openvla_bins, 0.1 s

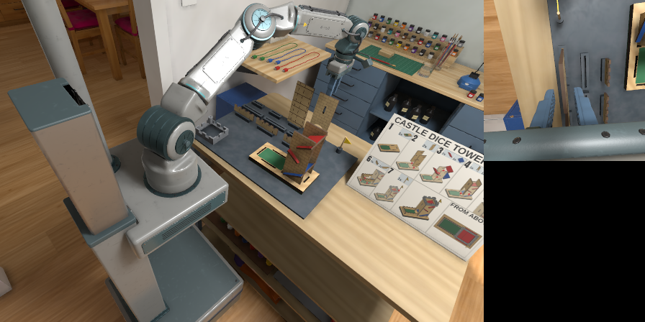R 343 -269 1027, -9 70 71, -67 48 -56, 26. Base. Camera 754, 9 -70 -71

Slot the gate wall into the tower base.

128 129 129 128 128 128 60 128 128 128
